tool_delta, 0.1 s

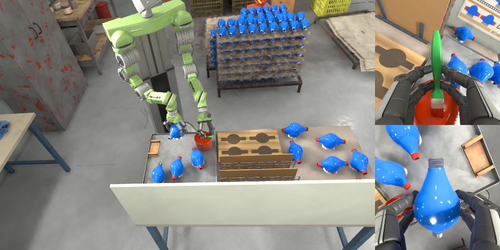R -221 1231 1113, 2 100 -8, -84 6 55, 69, tips 19 -43 146, 18 42 146, -18 42 146, -18 -43 146. L -29 1255 1063, 7 64 -76, -91 -27 -32, 12, tips 18 12 146, 18 -16 146, -18 -11 145, -18 11 145. Base. Camera 1396, -9 73 68, 99 12 0

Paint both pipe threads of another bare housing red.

R492499490503499481485t499534491i500446479m500446479r500554480 L503501497500501501488t500468480i499546468m500544466r499458469 B500500500
